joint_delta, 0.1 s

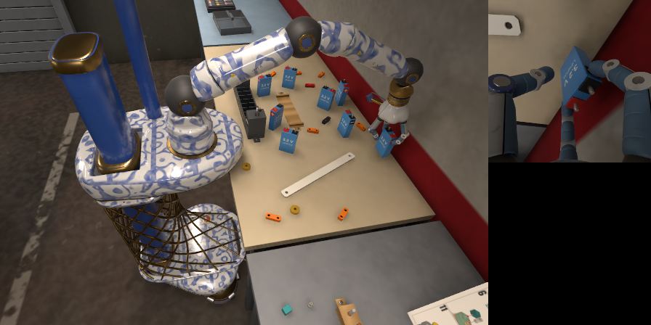R joints -1 58 -13 55 14 58 -9, 718 -57 956, 17 0 -98, 98 -5 17, 53, tips 0 -30 145, 34 15 146, -34 16 147. Torso joints 585. Base. Camera 80 -659 1607, 15 64 -75, 98 -19 3

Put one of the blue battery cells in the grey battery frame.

R448405472634497465580485t500500500i490498498m510498498 B500500500
